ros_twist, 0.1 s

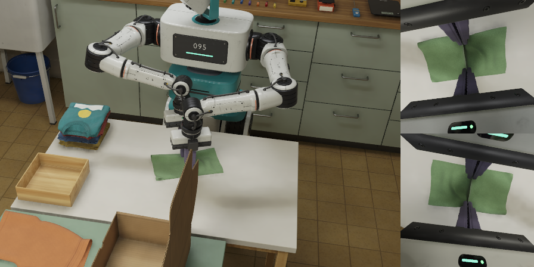R 383 13 15, 14 8 -99, 46 -89 -1, 2. L 467 54 15, -5 -3 -100, -45 89 -1, 3. Base. Camera 1808 392 1184, -79 -18 -59, -25 97 3

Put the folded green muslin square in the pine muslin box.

right_twist: {linear: {x: 0.000, y: 0.000, z: 0.000}, angular: {x: 0.00, y: 0.00, z: 0.00}}
right_gripper: {position: 0.004}
left_twist: {linear: {x: 0.000, y: 0.000, z: 0.000}, angular: {x: 0.00, y: 0.00, z: 0.00}}
left_gripper: {position: 0.003}
cmd_vel: {linear: {x: 0.000, y: 0.000}, angular: {z: 0.00}}
